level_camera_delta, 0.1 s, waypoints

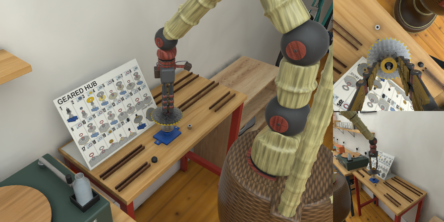R -2 746 1042, 1 100 0, 9 0 -100, 48. Base. Camera 919, 0 60 80, 100 1 0

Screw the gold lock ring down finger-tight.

R500501500500426500500 B500500500
